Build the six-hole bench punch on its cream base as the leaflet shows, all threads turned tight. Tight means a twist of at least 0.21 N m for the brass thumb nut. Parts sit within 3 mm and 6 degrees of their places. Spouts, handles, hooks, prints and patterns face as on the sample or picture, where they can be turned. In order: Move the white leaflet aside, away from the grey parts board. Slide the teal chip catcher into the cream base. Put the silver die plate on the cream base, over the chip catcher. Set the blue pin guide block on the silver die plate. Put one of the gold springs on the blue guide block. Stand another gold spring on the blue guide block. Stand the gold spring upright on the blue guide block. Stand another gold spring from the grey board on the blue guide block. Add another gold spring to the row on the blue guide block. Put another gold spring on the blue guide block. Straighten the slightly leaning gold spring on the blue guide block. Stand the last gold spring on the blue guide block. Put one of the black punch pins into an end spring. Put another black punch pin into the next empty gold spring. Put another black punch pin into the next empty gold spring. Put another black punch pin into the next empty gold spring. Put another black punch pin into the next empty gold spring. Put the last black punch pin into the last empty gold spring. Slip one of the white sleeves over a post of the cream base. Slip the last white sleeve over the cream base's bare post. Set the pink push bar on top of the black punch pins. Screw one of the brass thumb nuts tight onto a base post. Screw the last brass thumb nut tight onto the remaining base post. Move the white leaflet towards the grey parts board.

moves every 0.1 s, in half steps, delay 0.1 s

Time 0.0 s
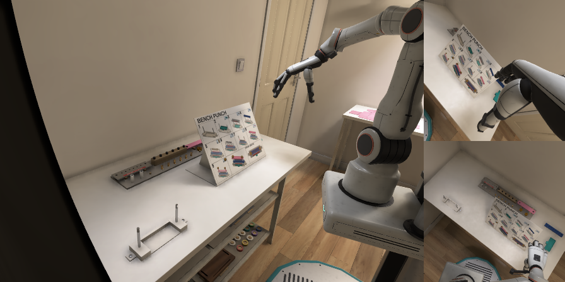C524 R599565537500600500407500536137t521485675i530648677m506649678r482650673l460647646e640485428

hold
B501500495
B504502482
B508503464
R499500498 B511504449
B514505439
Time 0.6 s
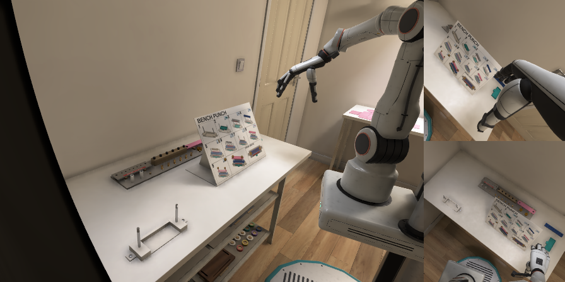C524 R605564541500600500410500543137t521485675i530648677m506649678r482650673l460647646e638485429

B515506435
B514505435
B512504442
B510504454
B506503471
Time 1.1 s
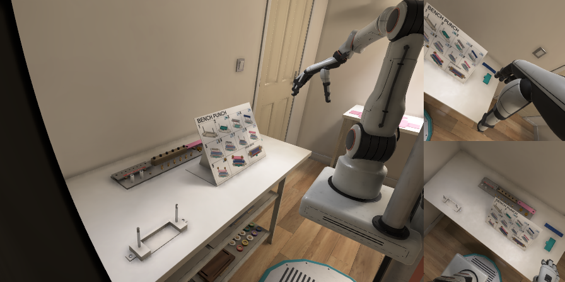C524 R624565549500600500421500561137t521484675i530648677m506649678r482650673l460647646e633485433

hold
hold
hold
hold
hold
hold
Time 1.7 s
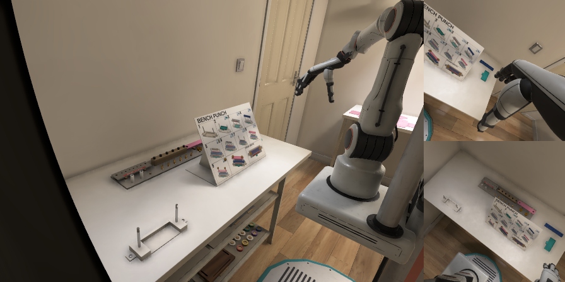C524 R629565550500600500424500565137t521484675i530648677m506649678r482650673l460647646e632485434

Ri501500500m501500500r500485502l500497502
Ri503500500m502500500r501441491l502469509
Rm503500500r502416458l509424494
Ri503501500r503429424l511413455
Rr501467433l506445432
Rr501493469l502484451
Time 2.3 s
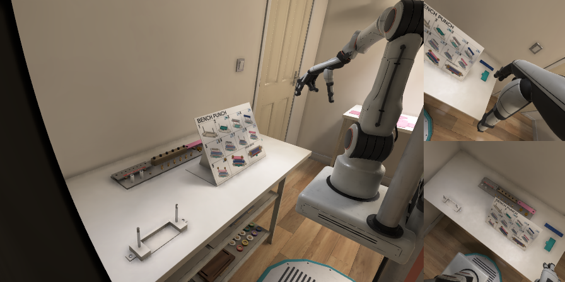C524 R629565550500600500424500565137t521484675i533649677m508649678r484563631l468570639e632485434

Rr501500497l501501481
Ri500499500r501501497l501501494
R494500498t500506502i500494501m500494500l501501495
R482500496t500511502i500489501m500488500l500501496
R467502494498500499500t500511501i500493499m500488500r500500498
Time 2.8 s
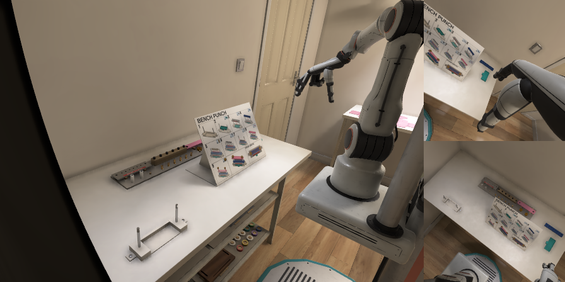C524 R629565550500600500424500565137t521484675i534645678m509649678r486557597l470555587e631485434

R453504491497500498500t500511500i500496498m500488500
R442506490498500496500t500509499i500494498m500488500
R437506489500500497500t500511500i500489500m500488500
R436506487498500499500t500512500i500488500m500488500
R433506488497500498500t500512500i500487500m500488500
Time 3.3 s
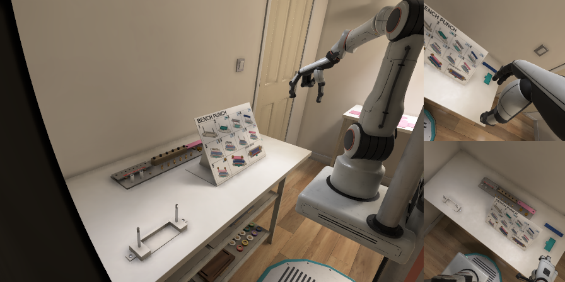C524 R616566548503600498424504565104t522503677i533629678m509627678r486557594l470555585e631485430

R436504490t500511500i500488500m500488500
R435506489498500499500t500510500i500488500m500488500
R439506487498500499500t500510500i500488500m500488500
R436506487498500499500t500510500i500488500m500488500
R436506487498500499500t500509500i500489500m500490500
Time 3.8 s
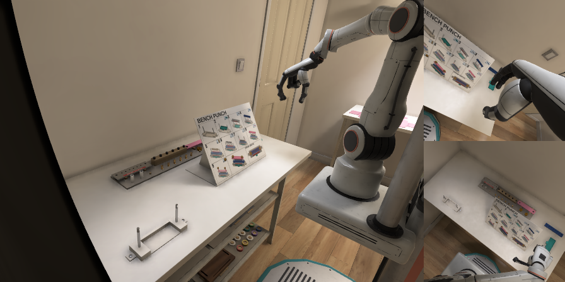C524 R600568545506600495424507565071t522519677i533611678m509610678r486557594l470555585e632486429

R435506489497500498500t500510500i500495500m500495500
R437506489t500499500i500499500m500499500
R436506487498500499500t500509498i500494499m500494498r500500498l500500498
R436506487498498499500t500502500i500498500m500499500r500500499l501500500
R435506489498498499500t500504500r500500501
